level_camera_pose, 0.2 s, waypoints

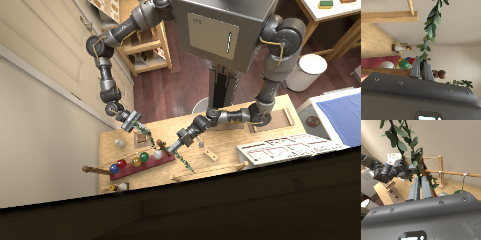R -284 797 269, 80 23 -56, -59 10 -80, 7. L -165 846 182, -77 4 -64, -19 -97 16, 7. Base. Camera 1104, -13 92 38, 99 14 0
R429699317580523444441510420007 L459711295423504436481403516007 B500500500

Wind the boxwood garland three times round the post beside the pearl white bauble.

R432702310587514454453506412004 L465712302428502431486402511006
